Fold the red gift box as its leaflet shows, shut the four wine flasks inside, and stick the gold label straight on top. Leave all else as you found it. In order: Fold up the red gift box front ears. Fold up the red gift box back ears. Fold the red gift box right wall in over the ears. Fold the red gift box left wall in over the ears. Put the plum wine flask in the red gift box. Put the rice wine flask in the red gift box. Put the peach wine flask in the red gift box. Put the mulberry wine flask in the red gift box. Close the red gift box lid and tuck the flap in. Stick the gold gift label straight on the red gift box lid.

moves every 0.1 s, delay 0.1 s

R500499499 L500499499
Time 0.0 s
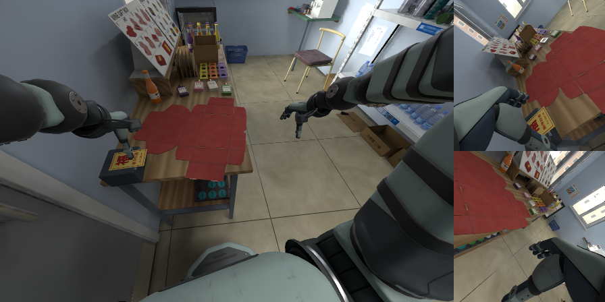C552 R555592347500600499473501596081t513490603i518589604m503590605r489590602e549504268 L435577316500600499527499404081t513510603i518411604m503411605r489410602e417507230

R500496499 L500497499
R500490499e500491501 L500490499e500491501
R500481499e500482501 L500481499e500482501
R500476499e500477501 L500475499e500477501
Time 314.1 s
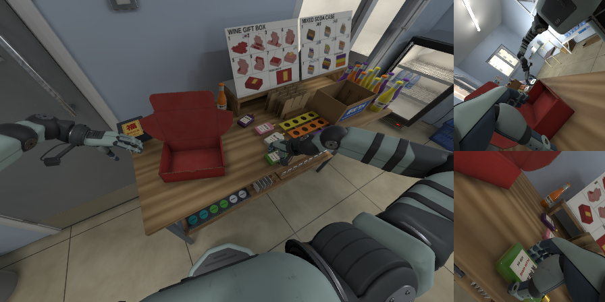C552 R553639347500600500457500590054t513505605i518572605m503572605r490572602e613566282 L415605326534594504407535490081t513511603i518411604m503410605r490410602e384551254

Rt504547483i499471493m500483496
Rt503545485i500472494
R500500499t502540488i500476495m501486497
Rt501532493i501481497m501488498r501495500
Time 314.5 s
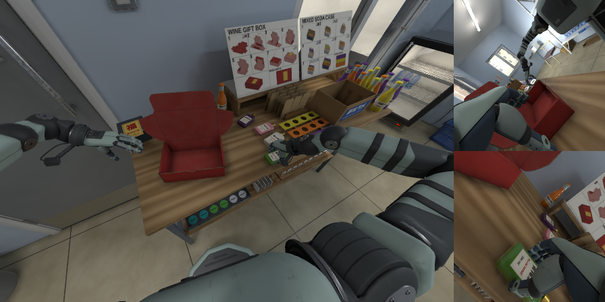C552 R553639347500600500457500590052t513507605i516571605m503571605r489571602e613566282 L415605326534594504407535490081t513511603i518411604m503410605r490410602e384551254

Rt500524497i501486499m501491499r501497500
Rt499516499i501491500m501494500
Rt498512499i500493500m501495499r500498500
Rt498509500i500495500m500496500r500499500
Rt498513499i500492499m500495499r500498500
Rt500525497i500486499m500492499r500497500
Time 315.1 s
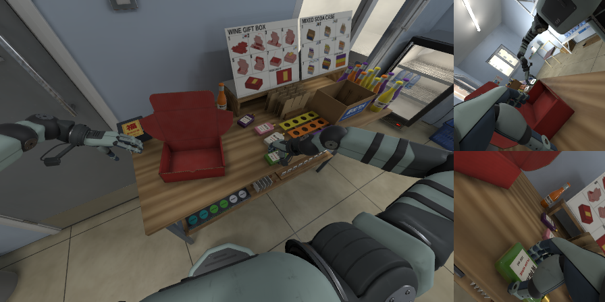C552 R553639347500600500458500591054t513505605i518571605m504571605r490571602e613566282 L415605326534594504407535490081t513511603i518411604m503410605r490410602e384551254

R500497498t502541489i500477496m500487497r500495499
R495486498500497500500t503548484i499473494m500485496r500493499
R488472499501493500500t503546486m500485497
R476462498501488500500t502542488i499475495m501486497
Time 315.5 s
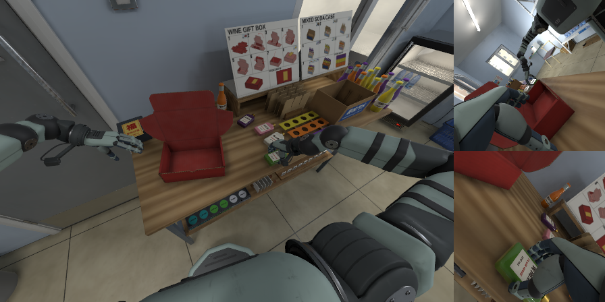C552 R552637346500600499456501590052t513506605i518570605m503571605r489571602e613566282 L415605326534594504407535490081t513511603i518411604m503410605r490410602e384551253

R465461496500483500500t501536491i500479497m501488498r501495500
R457468495500479500500t500528495i501484498m501490498r501496500
R453476495500477500500t499520498i501489499m500493499r501497500
R452481494500476500500t499515499i500492500m500495500r500498500
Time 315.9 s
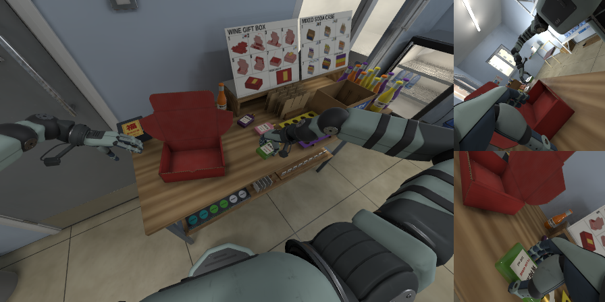C552 R539623346500600500437500578052t513506605i517570605m503571605r490571602e608554287 L415605326534594504407535490081t513511603i518411604m503410605r490410602e384551254

R451482494500477500500t499511500i500494500m500496500e468478524
R448484494500478500500t499510500i500495500r500499500
R445487493500478500500t500519498i500491499m500494499r500498500
R441490493500479500500t502533494i499483498m500490498r500496499
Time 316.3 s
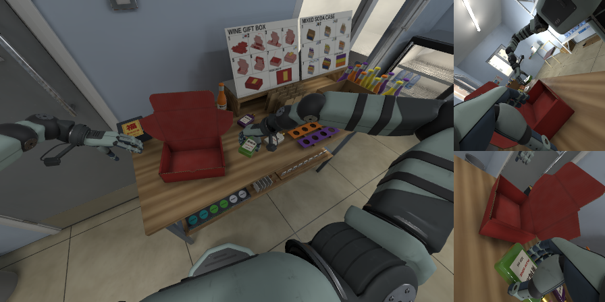C552 R518616344501600500415501552054t512504605i518570605m503571606r490571602e595544296 L415605326534594504407535490081t513511603i518411604m503410605r490410602e384551253

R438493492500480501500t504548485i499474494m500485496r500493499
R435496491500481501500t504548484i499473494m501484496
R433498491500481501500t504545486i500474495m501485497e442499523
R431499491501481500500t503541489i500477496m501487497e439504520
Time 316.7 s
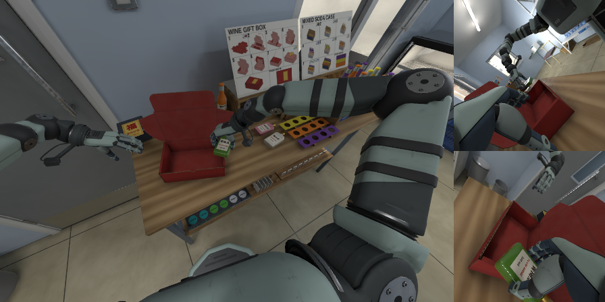C552 R493613342500600500403501525052t512506605i517570605m503570605r489570602e574538307 L415605326534594504407535490081t513511603i518411604m503410605r490410602e385551253

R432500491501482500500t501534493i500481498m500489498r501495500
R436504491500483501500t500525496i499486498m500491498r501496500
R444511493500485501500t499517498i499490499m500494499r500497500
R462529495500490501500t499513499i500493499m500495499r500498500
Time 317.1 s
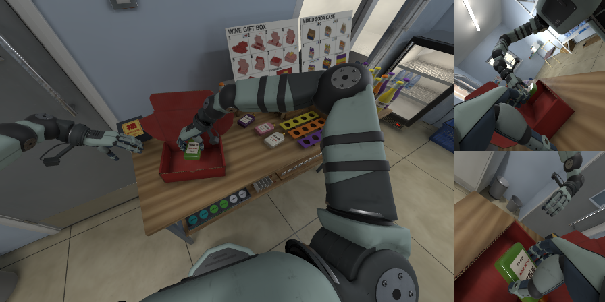C552 R464614339501600500400501498052t513506605i518571605m503570605r490570602e549540313 L415605325535594504407535490081t513511603i518411604m503410605r490410602e385550253

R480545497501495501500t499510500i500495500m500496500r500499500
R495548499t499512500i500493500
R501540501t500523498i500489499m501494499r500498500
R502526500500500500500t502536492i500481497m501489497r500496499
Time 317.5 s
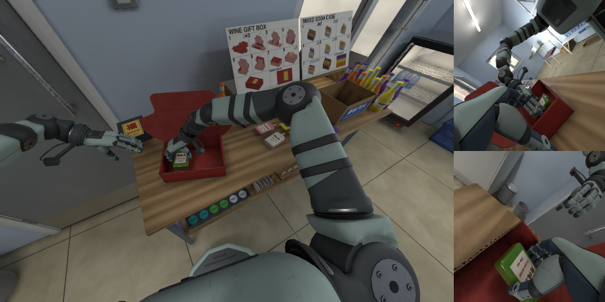C552 R453628338500600500401500488054t512504605i518571605m503571606r490570602e536550317 L415605325535594504407535490081t513511603i518411604m503410605r490410602e385550253

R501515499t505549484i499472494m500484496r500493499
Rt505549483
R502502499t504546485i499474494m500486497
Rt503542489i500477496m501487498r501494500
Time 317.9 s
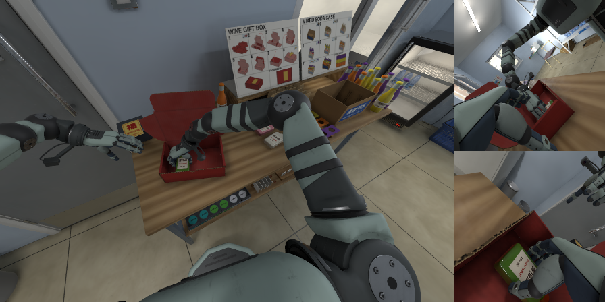C552 R452637338500600500401500488052t512506605i517570605m503570605r489570602e534555318 L415605325535594504407535490081t513511603i518411604m503410605r490410602e385551253

Rt502534492i500481497m501489498r501495500
Rt501523497i500488499m500493499r500497500
Rt500508500i500496500m500497500r500499500
Rt500501500i499500500m499500500r499500500
R502500499t500501500i500501500m500501500r500501500
R503497499t500501500i500501500m500501500r500501500
R503490499t500501500i500501500m500501500r500502500
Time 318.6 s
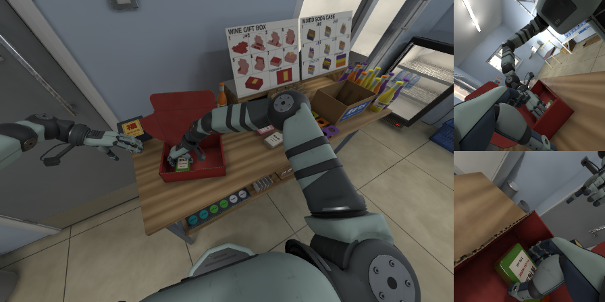C552 R452637338500600500401500488055t512503604i517571605m503571605r489570602e534555318 L415605326535594504407535490081t513511603i518411604m503410605r490410602e385551253

R502480499t500498500i500503500m500503500r500503500
R503463499t500494500i500507500m500507500r500507500e507483496
R507452499500501500500t500493500i500509500m500509500r500509500e512477494
R520455501500503500500t500493500i500510500m500510500r500510500
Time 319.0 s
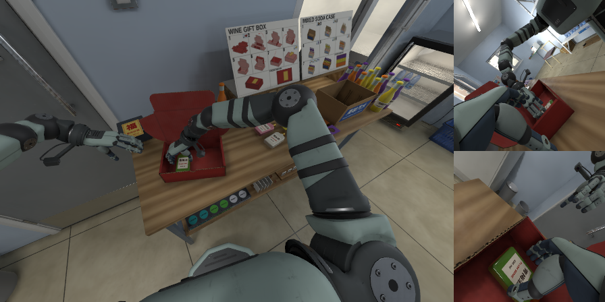C552 R453629338500600500401500488061t512501604i517575605m503575605r489574602e536550316 L415605325535594504407535490081t513511603i518411604m503410605r490410602e385550253

R534467503500506500500t500494500i500507500m500510500r500508500
R550480506500509500500i500505500m500506500r500506500
R562490508500510500500
R567495508500511500500i500499500m500499500r500501500
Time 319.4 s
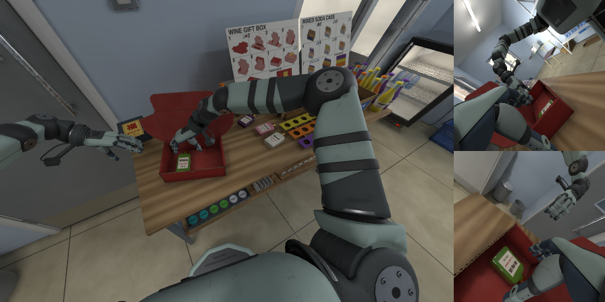C552 R466615339500600500400500496081t512493604i517586605m503586606r489585602e550540314 L415605326535594504407535490081t513511603i518411604m503410605r490410602e385551253

R567497507500511500500e557501487
R566497508500512500500t500501500
R566497510500512500500
R564498514500514500500
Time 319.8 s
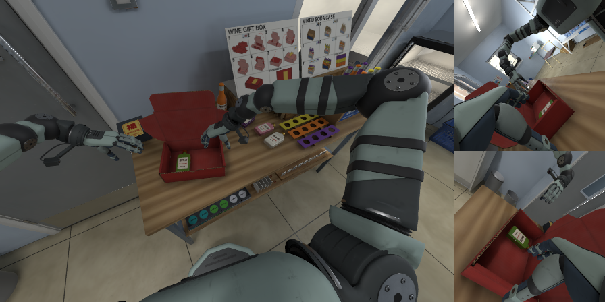C552 R493613342500600501401500513079t512493604i517582606m503586605r489586602e575539307 L415605325535594504407535490081t513511603i518411604m503410605r490410602e385551253

R563501518499517499500
R561503524499520499500
R558505529500522500500e527515486
R556509532500523500500e522517490
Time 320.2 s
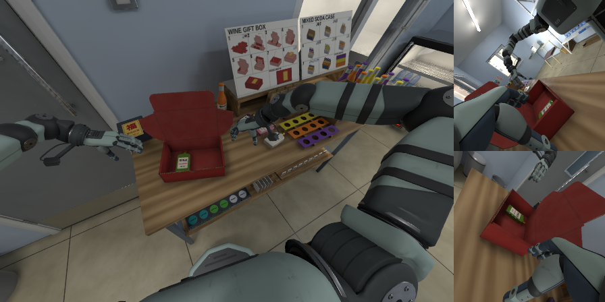C552 R519614350500600500407500536078t512493604i517582606m503586605r489586602e592543298 L415605326535594504407535490081t513511603i518411604m503410605r490410602e384551253

R555512533500525500500e516516493
R554514534500526499500
R552516534501525499500
R544520529501522500500
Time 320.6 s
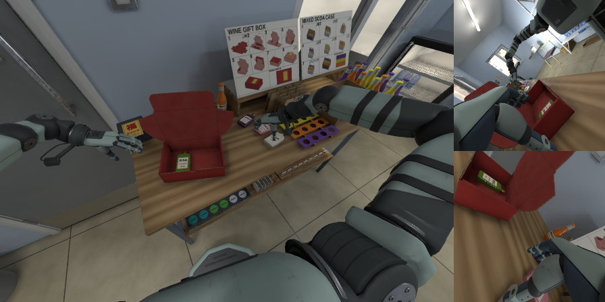C552 R543619364500600499426500567078t512493604i517582606m503586605r489586602e600549294 L415605326534594504407535490081t513511603i518411604m503410605r490410602e384551253

R534523522500517500500
R519515512500510500500
R507505504
R500499499
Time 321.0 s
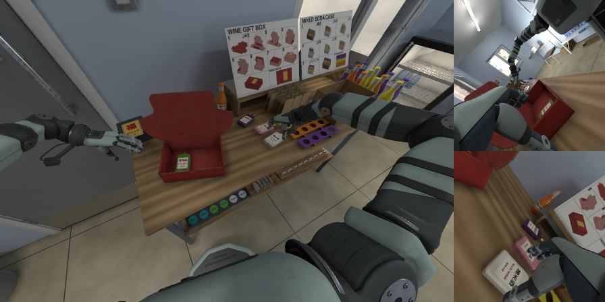C552 R557627373500600499444500583078t512493604i517582606m503586605r489586602e601553295 L415605326534594504407535490081t513511603i518411604m503410605r490410602e384551253

hold
hold
hold
R499499499
hold
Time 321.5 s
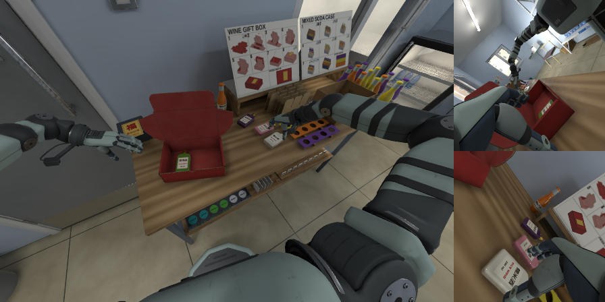C552 R558627373500600500445500583078t512493604i517582606m503586605r489586602e601554295 L415605326534594504407535490081t513511603i518411604m503410605r490410602e384551253

hold
hold
R500509497500497500500
R500518496500494500500
R501523497
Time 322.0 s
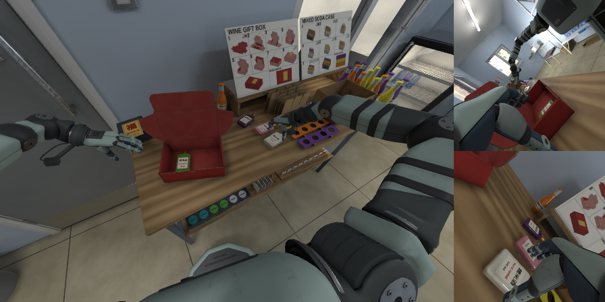C552 R557630373500600500442500582078t512493604i517582606m503586605r489586602e601554295 L415605326535594504407535490081t513511603i518411604m503410605r490410602e385551253

R500521499
R500516499
R500509499
R500504499
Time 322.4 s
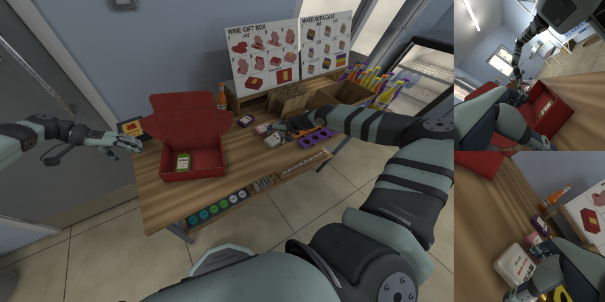C552 R557637373500600500440500580078t512493604i517582606m503586605r489586602e600557297 L415605326534594504407535490081t513511603i518411604m503410605r490410602e384551253

hold
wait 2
Rt500505500i500502499m500497500r500496500
Rt500508500i500499499m500494500r500493500
Rt500511500i500496499m500491500r500490500
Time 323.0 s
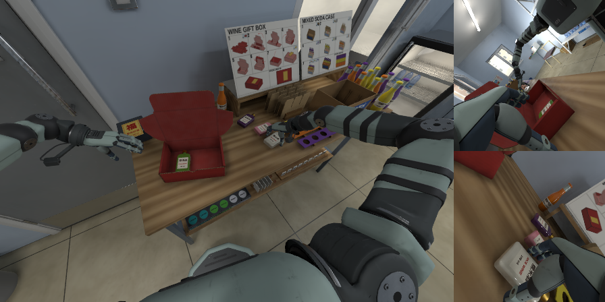C552 R557639373500600500440500580074t512496604i517581607m503584605r489584602e600558297 L415605326534594504407535490081t513511603i518411604m503410605r490410602e384551253

Rt500511500i501495499m500489500r500489500
R500500499t500506500m500489500r500495500
Rt500505500i500496499m500495500r500495500
Rt500501500i500498499m500500499r501500500
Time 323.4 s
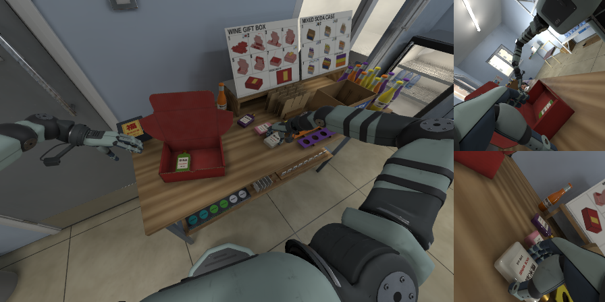C552 R557639373500600500440500580056t512505604i518574606m503573606r489574602e600558297 L415605326534594504407535490081t513511603i518411604m503410605r490410602e384551253

Ri500497499
Rt501510500i500498500m500497500r500499500
Rt502528496i500487500m501491499r500496500
Rt504544487i499477497m501485498r500494500
Rt504547484i499473496m501484497r500492500
Rt504547483i499472495m500482497
Rt503543486i500474496m500483497
Rt502537490i500479498m500487498r501494500
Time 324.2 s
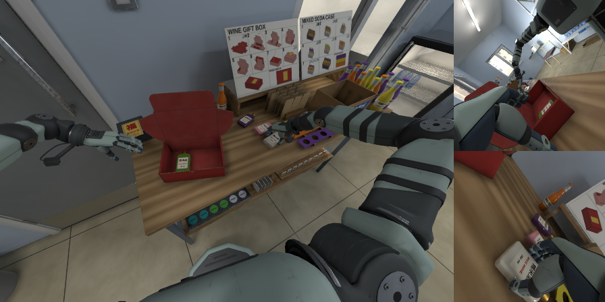C552 R557639373500600500440500580052t513509605i517573605m503573605r489573602e600558297 L415605326534594504407535490081t513511603i518411604m503410605r490410602e384551253

Rt501529494i500484499m501489499r501496500
Rt500521497i500489500m501492499r500497500
R500500498t499515498i500493499m501494499r500498500
Rt499511499i500494500m500495500r500499500
Rt499509499i500496500
R500500499t499514499i500493500m500493499
Rt500525496i500486499m500490498r501497500
Rt502539489i499478497m501485497r501494500
R500493496500498500500t503547484i499473496m501483497r501493499
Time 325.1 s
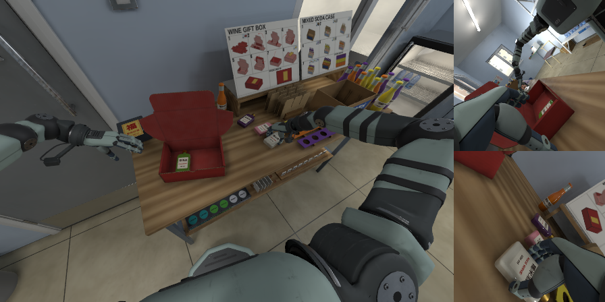C552 R557639373500600500440500580053t513507604i518573605m503573605r490573602e600558297 L415605326534594504407535490081t513511603i518411604m503410605r490410602e384551253

R499481490500496500500t503545485i499475496m501484497
R490468483501492500500t502540488i500477497m500485498e508492488
R477460476501487500500t501534491i500482498m500488498r500495500e505489490
R464461473501482500500t500526495i500487499m500491499r500496500
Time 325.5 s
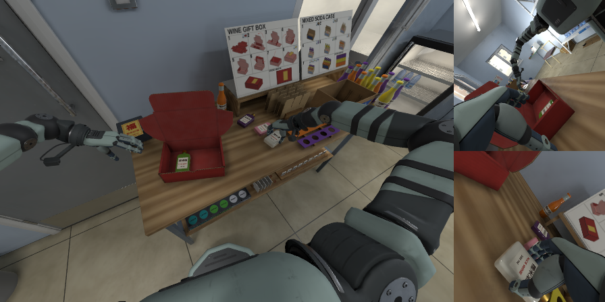C552 R554630368500600500434500575052t513508605i518572605m503572605r490572602e603556294 L415605325534594504407535490081t513511603i518411604m503410605r490410602e384551253

R453467473500479499500t499519497i500491499m500493499r500497500
R447474473499479499500t499514498i500494500m500494499r500498500
R444477473500479500500t499511499i500495500m500495499r500499500
R444482471500479500500t498509500i500497501m501496500
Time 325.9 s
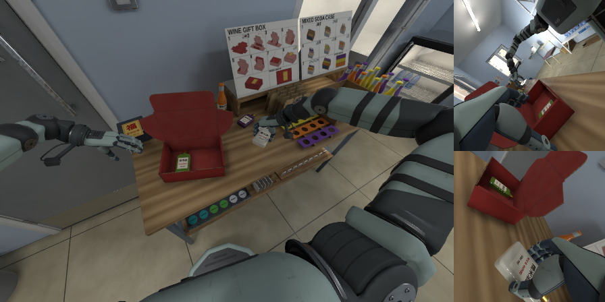C552 R535618357500600500415500553053t513507604i518573605m503572605r490573602e600549294 L415605326534594504407535490081t513511603i518411604m503410605r490410602e384551253

R444487470500478500500t499512499i500495500m501495499
R442492472500479500500t500520498i500491500m500493499r500498500e468489520
R440496476500480500500t502534493i500483498m500488498r500496500
R439498482500480500500t504548483i499474495m500484497r500493500
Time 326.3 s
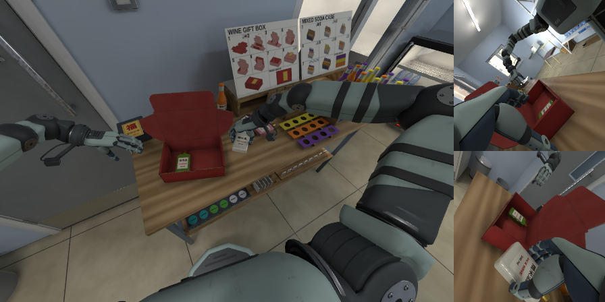C552 R511613346501600500403500524053t512507604i518572606m503572605r490573602e589542300 L415605326534594504407535490081t513511603i518411604m503410605r490410602e384551253

R437499487500480501500m501483497
R440504490500482501500t504545485m501484497
R448512492500484500500t503540488i500478497m501486497r501494499
R463525494500488500500t502532492i500483498m500489498r501496499
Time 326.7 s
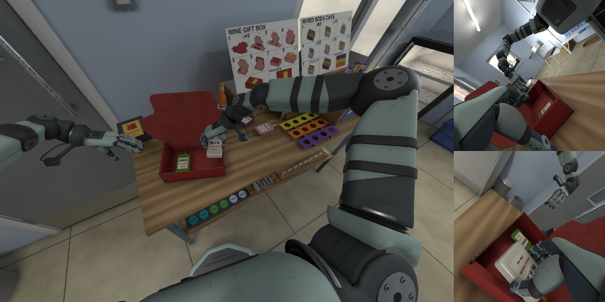C552 R485615342500600500400500497052t512508605i517572605m503572605r489573602e569539309 L415605326535594504407535490081t513511603i518411604m503410605r490410602e385551253

R481541497500494501500t501524496i500488499m500491499r501497500
R494548499500498501500t500517498i500492500m500493500e487531515
R501542500t499513499i500494500m500495500r500498500
R502528500t499510499i501496500r500499500
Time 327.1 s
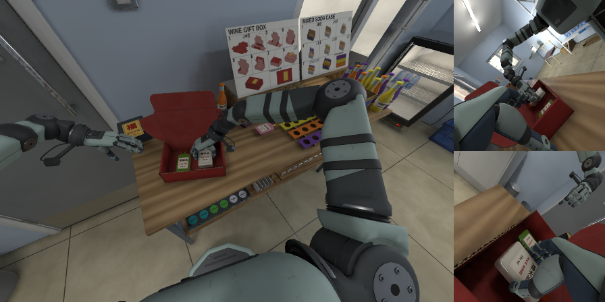C552 R477631341500600500401500488053t512507605i517573605m503573606r490573602e557547316 L415605325535594504407535490081t513511603i518411604m503410605r490410602e385550253

R501516499
R501507499t500518498i500492500m500493499r500498500
R501502499t501532494i499484499m501489498r500496500
Rt504545485i499475496m501484497r500494499
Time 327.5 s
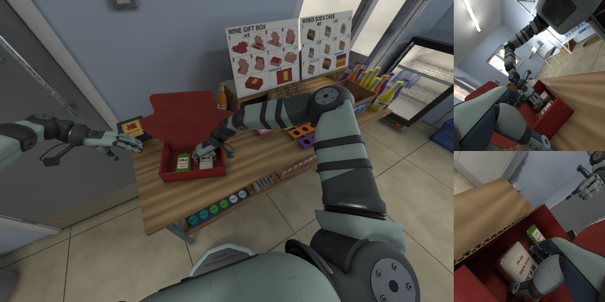C552 R477638341500600500401500488053t512507604i518573605m503572606r490573602e555552318 L415605325535594504407535490081t513511603i518411604m503410605r490410602e385551253

Rt504545485
Rt503543486r500494500
Rt501523496i500488499m500492499r500497500
Rt500499500i500499500m500499500r500500501
R501499499i500501500m500501500r500501500
R501498499t500499500
R501493499i500501500m500501500r500501500
